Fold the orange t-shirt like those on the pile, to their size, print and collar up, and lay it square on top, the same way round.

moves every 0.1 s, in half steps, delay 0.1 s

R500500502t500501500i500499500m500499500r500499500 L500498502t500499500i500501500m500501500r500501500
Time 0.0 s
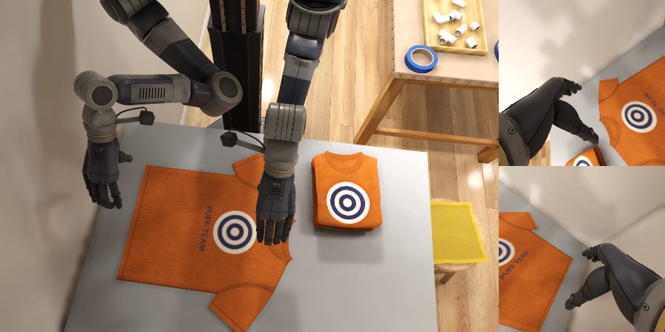C568 R421704324500600500487500401096t515488623i521606624m504606625r487607622l472604602e478695379 L506697302500600500513500599096t515512623i521394624m504394625r487393622l472396602e518714361

R500502504t500509501i500491501m500491500r500491500l500493504 L500502504t500491501i500509501m500509500r500509500l500507504
R498504504t500512501i500487501m500488500r500488500l500491505 L500506504t500488501i500513501m500512500r500512500l500509505
R498510506t500515501i500486501m500488500r500488500l501491504 L502512508t500485501i500514501m500512500r500512500l500509504
R498518508t500513500i500488500m500488500r500488500l501490504 L504518510t500487500i500512500m500512500r500512500l501510504
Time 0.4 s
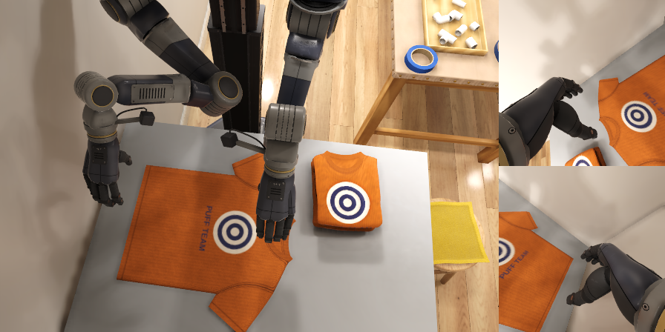C568 R421706324500600500487500401078t515500624i521592626m504595625r488595622l472596607e478696380 L507699303500600500513500599078t515500624i521408626m504405625r488405622l472404607e519715362

R496526510t500512500i500489500m500488500r500488500l500492502 L505528512t500488500i500511500m500512500r500512500l501508502
R495532512t500512500i500489500m500488500r500488500l500491502 L507534516t500488500i500511500m500512500r500512500l500509502
R495538514t500505500i500495500m500494500r500495500 L509542518t500495500i500505500m500506500r500506500
R495542516t500503500i500496500m500495500r500495500l500495500 L509546520t500497500i500504500m500505500r500505500l500505500
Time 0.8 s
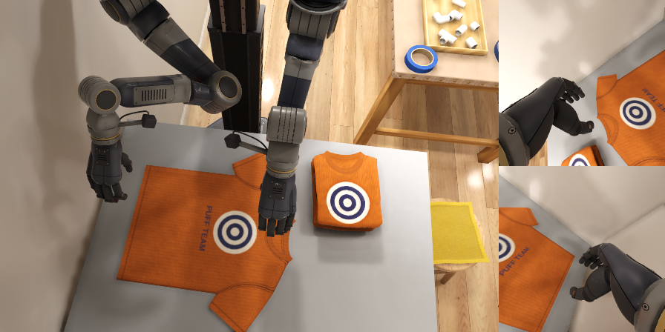C568 R420713326500600500487500401051t515514624i521579626m504581625r488581622l472585609e477701385 L508707306500600500513500599051t515486624i521421626m504419625r488419622l472415610e521721370

R495546518t500498500i500499500m500499500l500495500e498524536 L511552521t500502500i500501500m500501500r500503500l500505500
R493550518t501511499i500493499m500496499r500497500e498524538 L511556523t500489499i500507499m500503499r500503500
R493554518t500503500i500499500m500498500e494526542 L511560525t500497500i500501500m500502500
R493556518t500512498i500494499m500496499e494526546 L513562525t500488498i500506499m500504499
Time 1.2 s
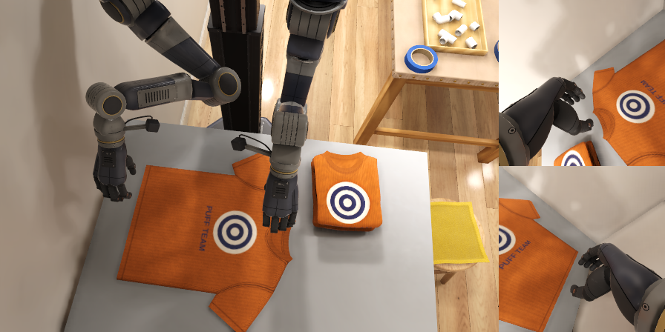C568 R419725330500600500487500401041t516520624i521575625m504578625r488578622l472580609e476707394 L511719310500600500513500599042t515480624i521425625m504422625r488422622l472420609e526727384

R493558520t499497500i500502500m500500501e494522546 L513564527t500503500i500498500m500501500
R493560520i500502500e496520546 L513566527
R493560520e496516544 L513568527m500499501
R493560520e498510538 L515568527
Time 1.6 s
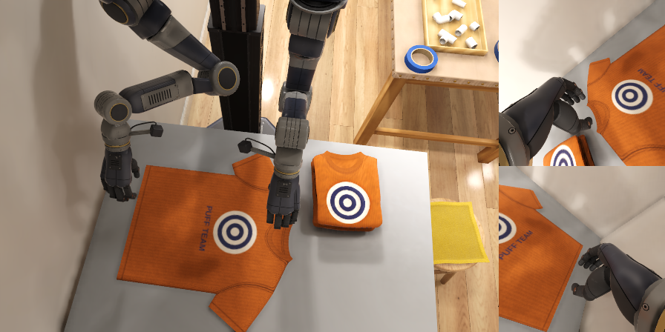C568 R418738334500600500487500401044t515518624i521577625m504578626r488578622l472580609e475712404 L514735316500600500513500599044t515482624i521424625m504423625r488422622l472420609e531730402

R493560520 L515566525
R493558520 L513564525
R493556518m500500499 L511562525
R493554518 L511560525
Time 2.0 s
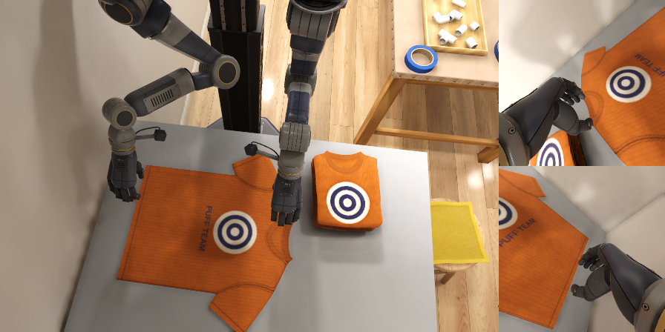C568 R416751338500600500487500401045t515517624i521577625m504578626r488578622l472580609e475713411 L517749321500600500513500599045t515483624i521423625m504423626r488422622l472420609e535729416

R493552518 L511558523
R493548516 L509554522
R495542514 L509548520
R495538514 L509540516
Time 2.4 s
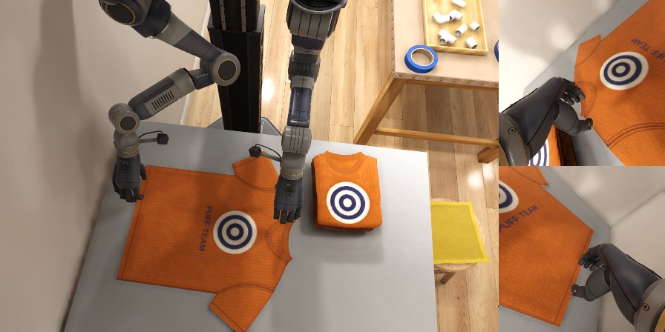C568 R415762341500600500487500401045t515517624i521577625m504578625r488578622l472580609e476713414 L519762326500600500513500599045t515483624i521423625m504423626r488422622l472420609e538726426

R495532512 L507534514
R496526510 L505530512
R498518508 L504522510
R500512506e506494492 L502512508
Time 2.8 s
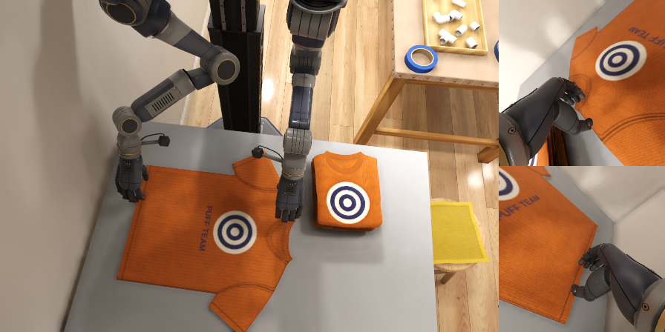C568 R414768343500600500487500401045t515517624i521577625m504578625r488578622l472580609e475713415 L521768328500600500513500599045t515483624i521423625m504423626r488422622l472420609e539725430

R500506504e509492488 L502506504
hold
hold
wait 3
L498496504
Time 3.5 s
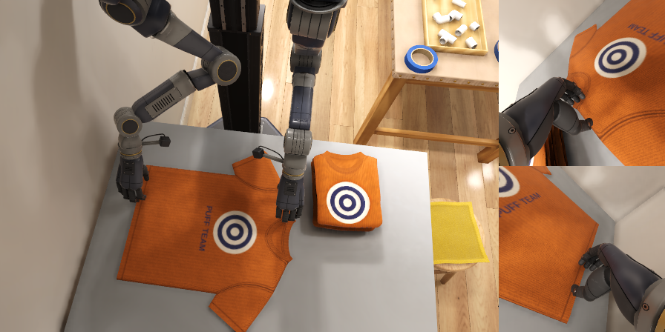C568 R414769343500600500487500401045t515517624i521577625m504578625r488578622l472580609e476712414 L521769328500600500513500599045t515483624i521423625m504423626r488422622l472420609e539725430

hold
R498498504
L500500502
hold
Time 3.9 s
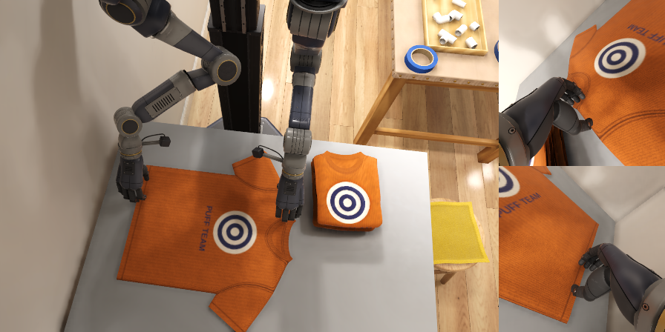C568 R414769343500600500487500401045t515517624i521577625m504578625r488578622l472580609e476712414 L521769328500600500513500599045t515483624i521423625m504423626r488422622l472420609e539725430

R500500502
R500502502 L500502502
R500506504 L500506504
R498510504 L500510506
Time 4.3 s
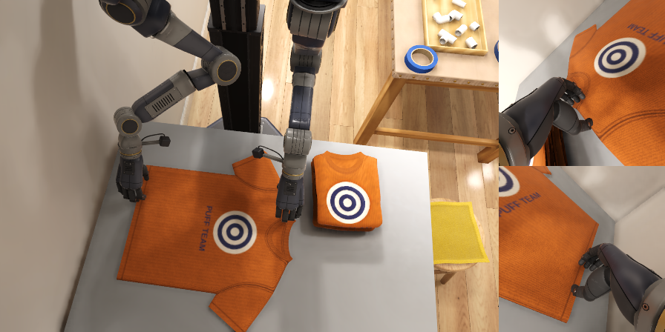C568 R414770343500600500487500401045t515517624i521577625m504578625r488578622l472580609e476712414 L521770329500600500513500599045t515483624i521423625m504423626r488422622l472420609e539725431

R498512506 L500512508
R498510506 L500510506
R500508504 L500506504
R500504502 L500502504
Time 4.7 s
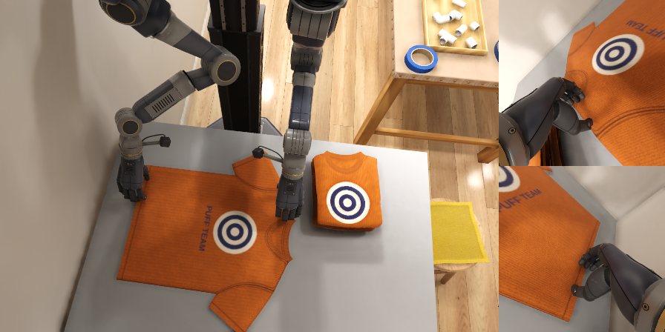C568 R414772344500600500487500401045t515517624i521577625m504578625r488578622l472580609e476712414 L521772329500600500513500599045t515483624i521423625m504423626r488422622l472420609e539724432

hold
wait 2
R500500502 L500500500
R500502502 L500502500
L500504502
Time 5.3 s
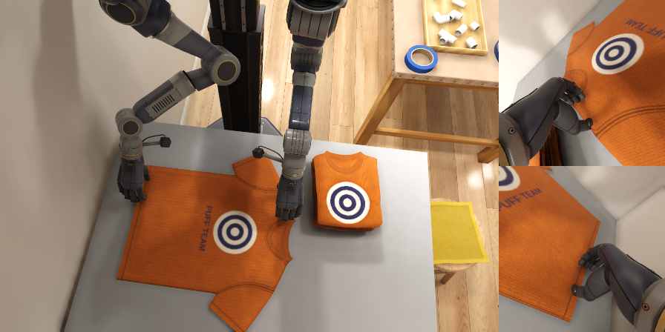C568 R414773344500600500487500401045t515517624i521577625m504578625r488578622l472580609e476712414 L521772330500600500513500599045t515483624i521423625m504423626r488422622l472420609e539724432

R498502502 L500504502
R498502502
R500502502 L498502502
R500502502
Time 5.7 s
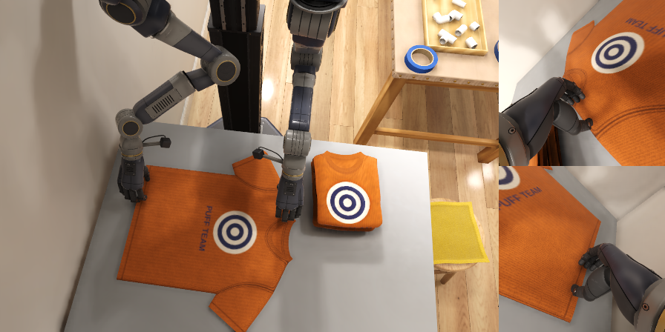C568 R414773344500600500487500401045t515517624i521577625m504578625r488578622l472580609e476713414 L521773330500600500513500599045t515483624i521423625m504423626r488422622l472420609e539724432

R500502502 L500502502
R500502502 L500502502
R500502502 L500502502
hold
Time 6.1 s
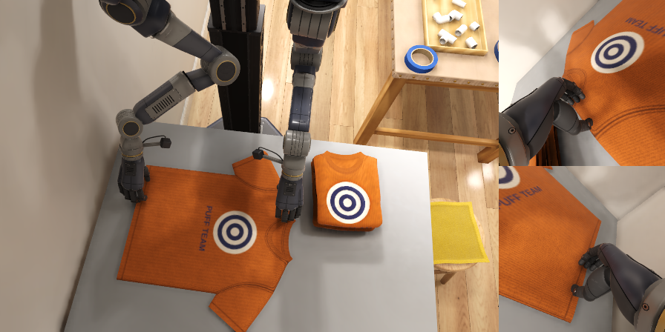C568 R414774344500600500487500401045t515517624i521577625m504578625r488578622l472580609e476713414 L521774329500600500513500599045t515483624i521423625m504423625r488422622l472420609e539724432

hold
R500502502 L500502502
hold
R500504502t501499500m500499501 L500504502i500499501
hold
Rt501499501
R500506502 L500506502
Li500498500
L500504504
Ri500501501 Lm499499500
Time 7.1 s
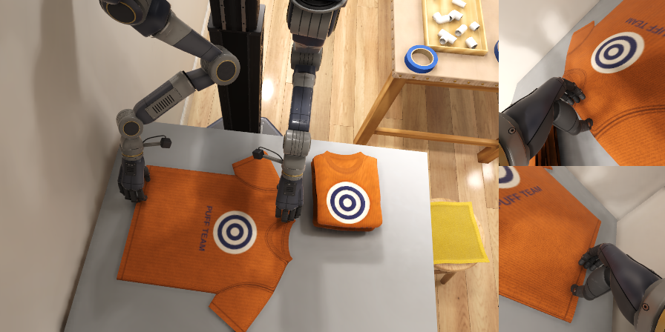C568 R414774344500600500487500401045t515517625i521577625m504577625r488578622l472580609e476713414 L521774330500600499513501599045t515483624i521423626m504423625r488422622l472420609e539724432

Rt501499500
L500506502
R500504502i500501500 Li501498500
Lt500501501
R500506502
L500504502
Lt499501500i500498500m501500500
hold
Rt500499499i500501499
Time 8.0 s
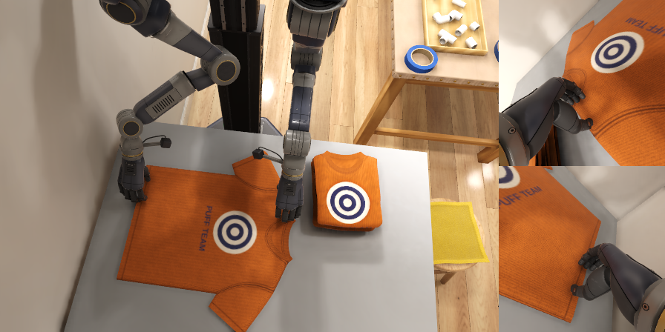C568 R414774344500600500487500401046t515516624i521577625m504577625r488578622l472580609e476713414 L521774330500600500513500599045t515483625i521423625m504423625r488422622l472420609e539724432

Lt499502500
hold
Rt500504500i500497500m500495500r500495500l500496500 Lt500495500i500504500m500504500r500505500l500504500
R500506502i500496501
Rm500495500r500495500l500496500 Li500505500m500504500r500505500l500504500
Rt500504500i500496500m500495500r500495500l500496500 L500506502t500495500i500505500m500504500r500505500l500504500
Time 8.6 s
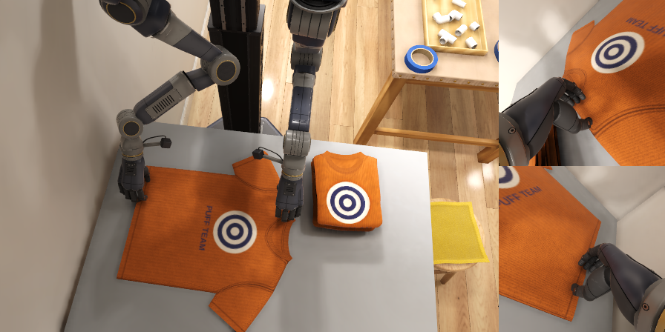C568 R414774344500600500487499401040t515519624i521575626m504573625r488573622l472576609e476713414 L521774330500600500513500599039t515480625i521426625m504426625r488427622l472424609e539724432

Ri500494500m500495500r500495500l500496500 Lt500495499i500505500m500504500r500505500l500504500
Rt500504500i500494500m500495500r500495500l500496500 Lt500495499i500505500m500504500r500505500l500504500
Ri500495500m500495500r500495500l500495500 Lt500495500i500505500m500504500r500505500l500505500
Rt500504500i500494500m500495500r500495500l500495500 L500504502i500505500m500504500r500505500l500505500
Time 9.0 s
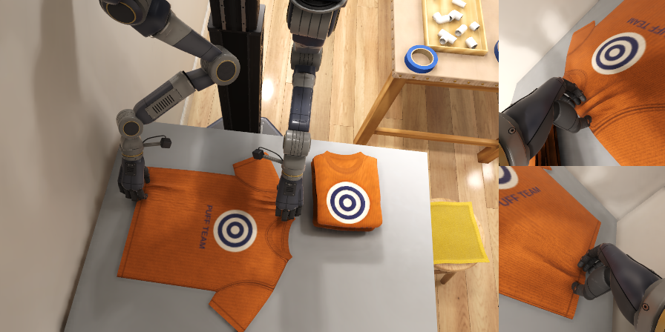C568 R414774344500600500487499401031t515522624i521569626m504567625r488567622l472571610e476713414 L521774329500600500513500599030t515476624i521431625m504431625r488433622l472429610e539724432

Rt500504500i500494500m500495500r500494500l500495500 Lt500496500i500505500m500504500r500505500l500506500
Rt500504500i500494500m500495500r500494500l500494500 L500506504t500495500i500505500m500504500r500505500l500506500
Rt500504500i500494500m500495500r500494500l500494500 Lt500495500i500505500m500504500r500505500l501506500
R500506502t500504500i500494500m500495500r500494500l500494500 Lt500495500i500506500m500504500r500505500l501506500
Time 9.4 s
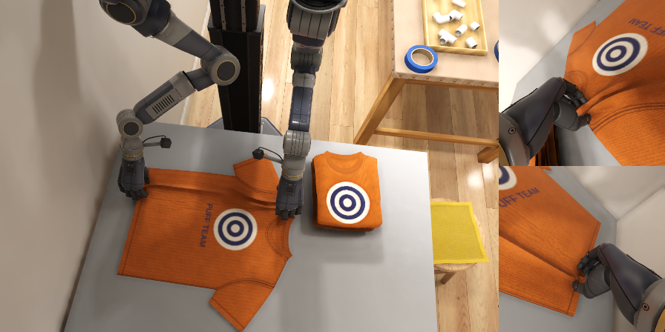C568 R414774344500600500487500401022t515525624i521563626m504562625r488560622l472564610e476713414 L521774329500600500513500599021t515472625i521436626m504435625r488440622l472437610e539724432

Rt500505500i500494500m500495500r500494500l501494500 Lt500495500i500506500m500504500r500505500l500506500
Rt500505500i500493499m500495500r500494500l501494500 Lt500494500i500506500m500504501r500505500l500506500
Rt500505500i500493499m500495500r500494500l500494500 Lt500494499i500507499m500504500r500505500l500506500
Rt500506500i500494500m500495500r500494500l500494500 L500504504t500494500i500507500m500505500r500506500l500506500
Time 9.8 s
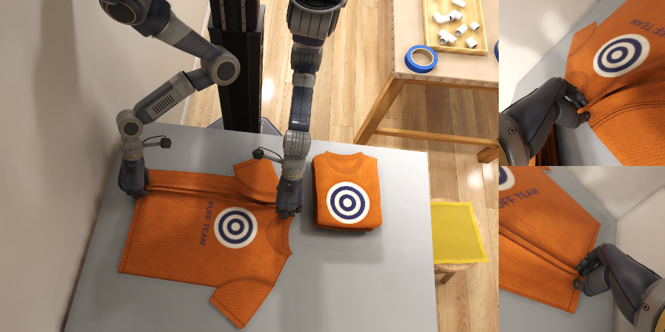C568 R414774344500600500487500401011t515530625i521555625m504556625r488552622l472556610e476713414 L521774329500600500513501599010t515466625i521442626m504440626r488446622l472444610e539724432

Rt500506500i500495500m500495500r500495499l500494500 Lt500494500i500507500m500505500r500506500l500506500
R500504502t500507500i500494500m500495500l500495499 L500506502i500507499m500505500r500506500l500505499
Rt500507500i500494499m500495500 Lt499493500i500508498m500506500
Rt500508499m500495499r500499500 Lt499496499i499504499m500506500
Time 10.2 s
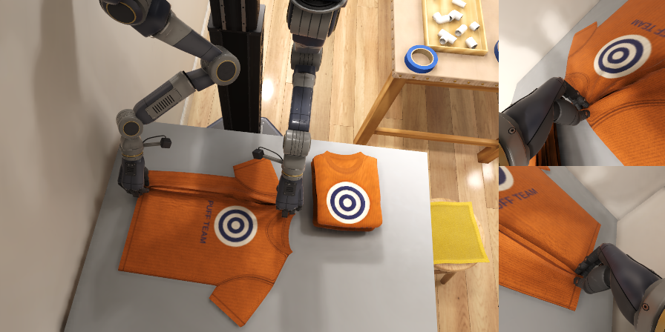C568 R414774344500600500487500401003t515533626i521551626m504551626r487547621l472549609e476713414 L521774329500600500513500599003t516464626i522447626m504446626r488453622l472451609e539724432

Rt501514496i499492497m500496498 Lm500506500
Rt503532486i498482492m501491495 L500506504m500507499
Rt506545475i497474487m501487493 Lt502475491i499513495m500506496
Rt507547472i497472485m501486492 L502506504t504459481i498522490m500509494
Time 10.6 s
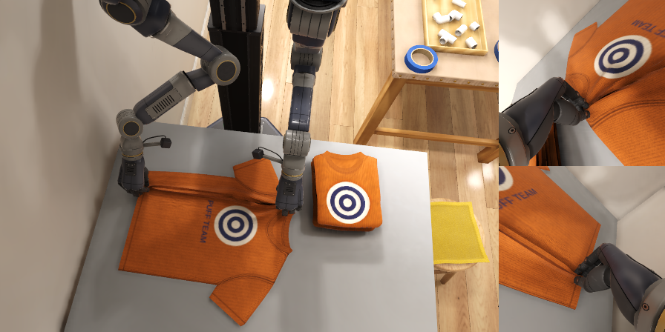C568 R414774344500600500487500401001t515535625i521551626m505550626r487547621l472549609e476713414 L521774329500600500513500599001t515465626i521448626m504449626r488453622l472451609e539724432

Lt507449470i497528485m501512491
Lm501513492
hold
hold
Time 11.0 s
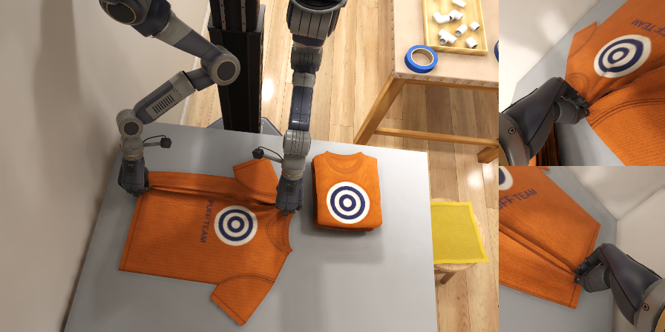C568 R414774344500600500487500401000t515535625i521551626m504551626r487547621l472549609e476713414 L521774330500600500513500599000t516463626i521448626m508448626r488453622l472451609e539724432

hold
hold
L500506500
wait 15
R498502502 L500500502
R498496500 L500496500
R498490498 L498490498
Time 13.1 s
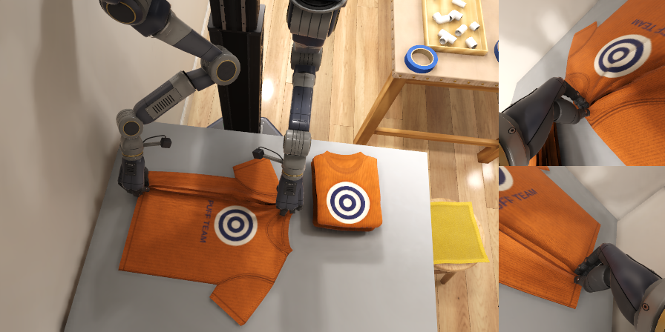C568 R414774344500600500487500401000t515536625i521551626m504551626r487547621l472549609e476713414 L521774330500600500513500599000t516462626i522448626m509448626r488453622l472451609e539724432

R498484498 L498482496
R498478494 L498476494
R498474490 L498474490
R499470486 L499470484
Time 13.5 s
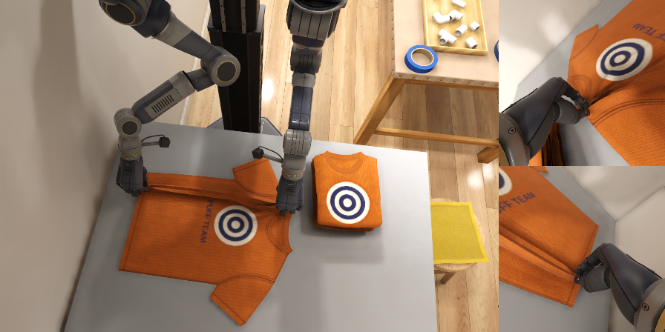C568 R414770342500600500487500401000t515536625i521550626m504551626r487547621l472549609e476713413 L521770328500600500513500599000t516462626i522448626m509448626r488453622l472451609e539725430

R497468480 L497468480
R495468478 L497468478
R495470476 L497468476
R495472478 L497470478
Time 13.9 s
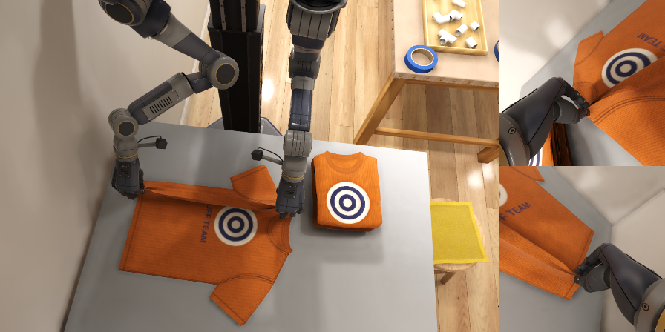C568 R413763338500600500487500401000t515536625i521550626m504551626r487547621l472549609e474714409 L520763323500600500513500599000t516462626i522448626m509448626r488453622l472451609e537727423

R497474480 L497474480
R497480484498500500500 L497480484
R499486488 L499486488
R498492496 L500492494
